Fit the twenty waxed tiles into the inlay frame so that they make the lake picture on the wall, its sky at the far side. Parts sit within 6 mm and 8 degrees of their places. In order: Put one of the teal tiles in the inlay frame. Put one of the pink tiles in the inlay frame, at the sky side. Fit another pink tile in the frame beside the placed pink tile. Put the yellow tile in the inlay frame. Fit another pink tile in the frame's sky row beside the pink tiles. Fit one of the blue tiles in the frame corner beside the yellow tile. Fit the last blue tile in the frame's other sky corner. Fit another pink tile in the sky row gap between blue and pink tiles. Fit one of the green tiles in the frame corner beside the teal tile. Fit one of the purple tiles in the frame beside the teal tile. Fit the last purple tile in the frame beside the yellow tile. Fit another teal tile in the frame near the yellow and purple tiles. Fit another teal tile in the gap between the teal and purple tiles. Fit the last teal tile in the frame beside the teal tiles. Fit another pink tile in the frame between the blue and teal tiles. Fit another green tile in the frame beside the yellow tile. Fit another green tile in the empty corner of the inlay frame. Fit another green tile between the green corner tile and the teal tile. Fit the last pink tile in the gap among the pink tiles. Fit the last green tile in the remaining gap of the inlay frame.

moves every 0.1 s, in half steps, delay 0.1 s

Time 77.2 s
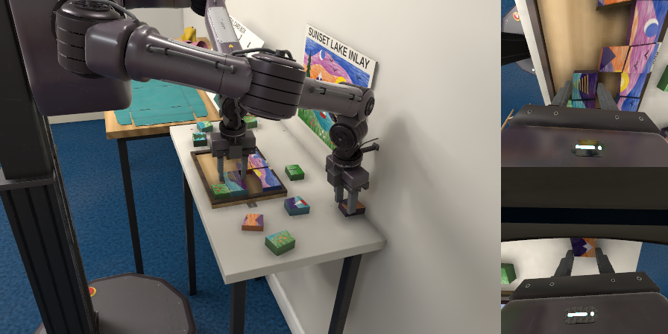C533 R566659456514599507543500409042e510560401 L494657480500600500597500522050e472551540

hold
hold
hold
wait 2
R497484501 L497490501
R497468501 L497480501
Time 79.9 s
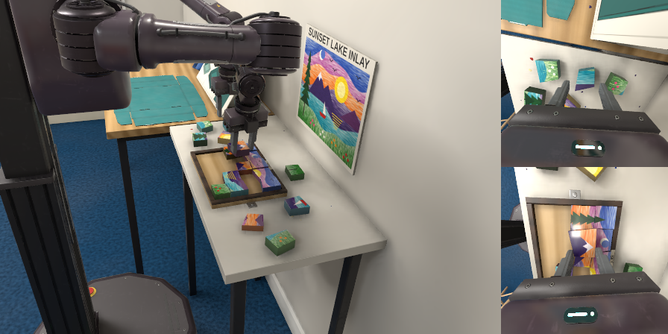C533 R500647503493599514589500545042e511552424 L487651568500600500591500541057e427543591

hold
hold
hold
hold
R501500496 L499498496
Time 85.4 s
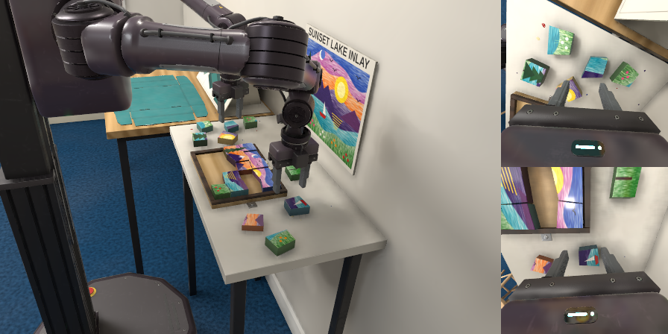C533 R532651460500600501592500539063e510547398 L489650559500600500583500556057e432544589

R515500476 L499504532503520499500
R506500489 L498500512502508501500
L499498502500504500500
hold
hold
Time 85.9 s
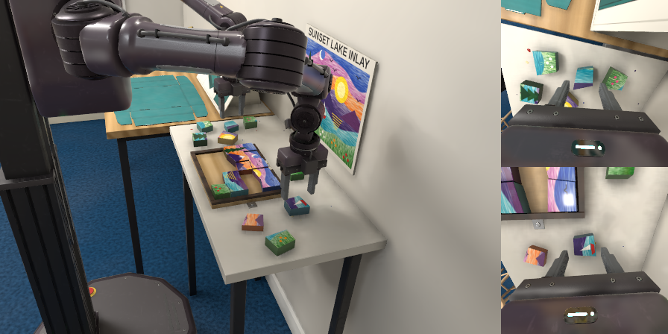C533 R535651456500600501592500539063e509547395 L490651565500600500590500543057e430544590

L496508499
L496520499500502500500
R498498499 L496532499
L498538499500502500500
L498532499
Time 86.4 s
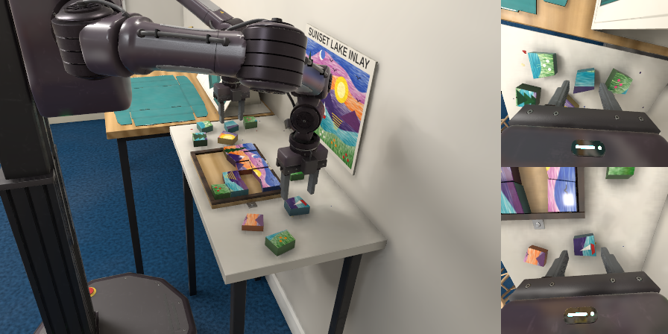C533 R535651456500600501592500539063e509547395 L489656565500600500591500542057e431546589

L498522499500500500460
L498512499500500500460
L498506499500500500460
hold
L498498499501500498460
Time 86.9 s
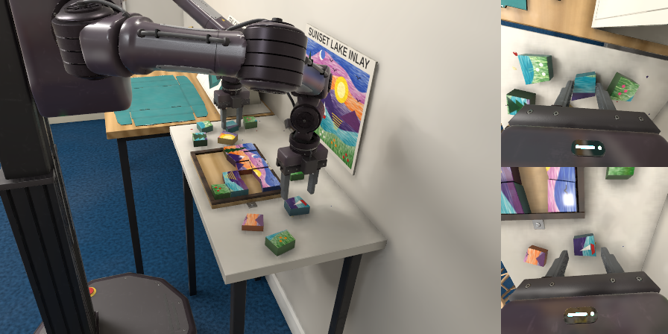C533 R535651456500600501592500539063e509547395 L489661565500600500591500542042e433549589

L498498499501500498490
L498498499500500500490
L499498497500500500490
L499498497
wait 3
L498486499
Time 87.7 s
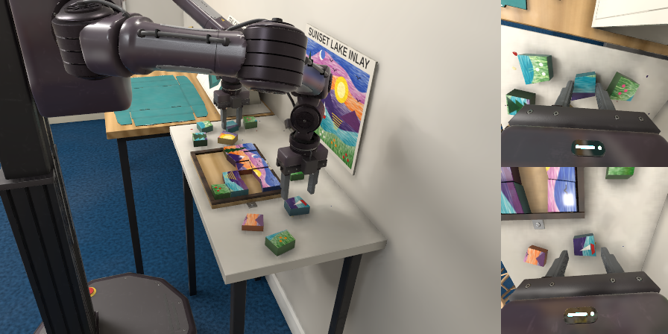C533 R535651456500600501592500539063e509547395 L489661565500600500591500542042e432549589

L498470499
L499454497
L496446492499496502500
L497450473501482503500
L495464447502468501500e515486493
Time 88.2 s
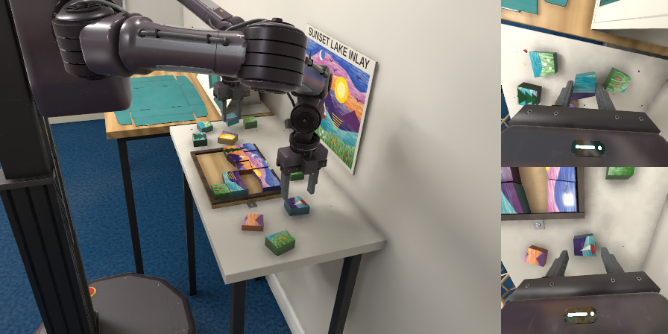C533 R535651456500600501592500539063e509547395 L489652564500600500590500543042e430545590

L495482413500446500500e533498484
L497494384500428500500
L493500370500420500500
L493500366500416500500
L492502368500414500500
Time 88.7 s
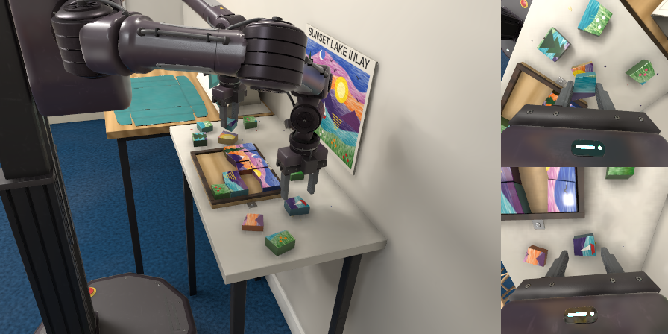C533 R535651456500600501592500539063e509547395 L488647540500600500555500584042e440546585

L493504370500416500500
L494506381500424500500e572514428
L493508400500436500500e560504432
L496506435499456497500e535504455
L495504466499476497500
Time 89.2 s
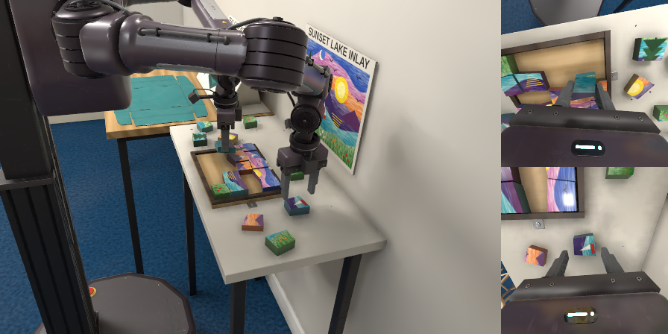C533 R535651456500600501592500539063e509547395 L487649506499600501485499599042e459552567

L497502490
L497500501500498500500
L499498502
hold
hold
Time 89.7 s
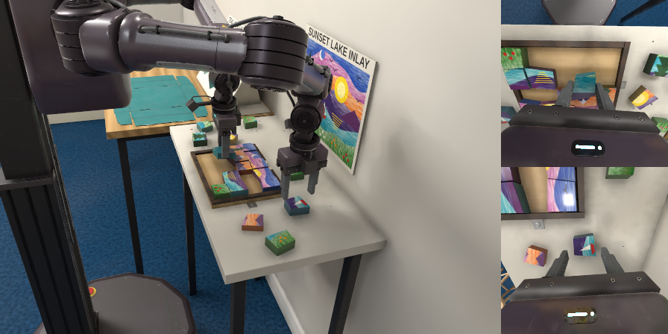C533 R535651456500600501592500539063e509547395 L487650502500600500475500597042e461553564

hold
L497498503
L497500503
L497500503
hold
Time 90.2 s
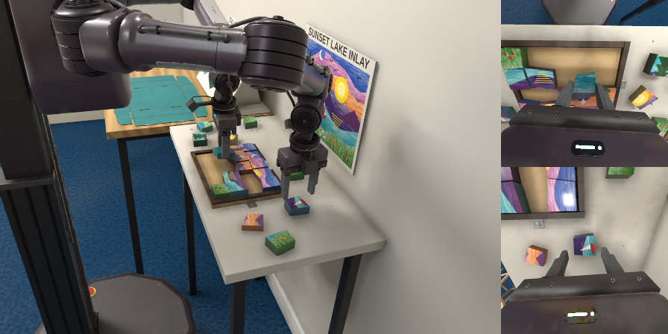C533 R535651456500600501592500539063e509547395 L487650502500600500475500597042e461553565

hold
hold
R497504501 L497506501
R497512501500502500500 L497514503
R496522501 L497524503500502500500
R497526501 L497530503
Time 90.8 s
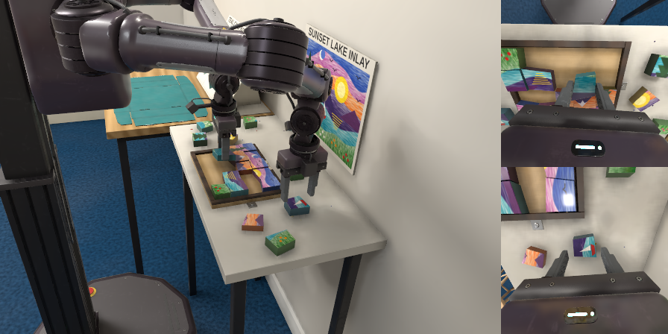C533 R535653456500600501593500538063e509547396 L487652503500600500475500597042e461554565

R497524501 L496526501
R497516501500500500460 L498518499500500500514
R498508499499500497460 L497510501500500500506
R498504499501500498460 L497504501
R497500501500500500500
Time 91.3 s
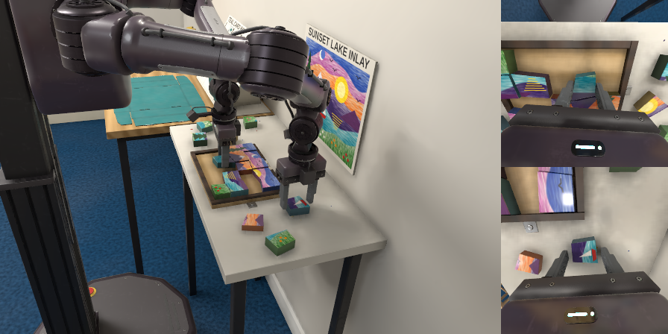C533 R535658456500600500592500538063e510550397 L487658503500600500476500597042e461557564

R497498501
R497498501500500500460
R498498499500500500490
R498498499500500500490
R498498499500500500490
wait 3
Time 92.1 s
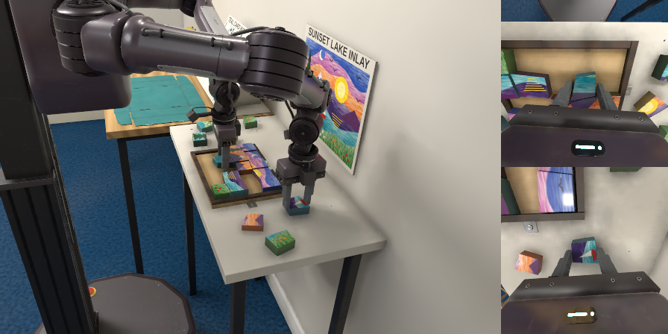C533 R535659456500600500592500538048e510551397 L487658503500600500476500597048e461557564

R497498501
R495498502
hold
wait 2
R498484499 L497488501
R498470499 L497476501
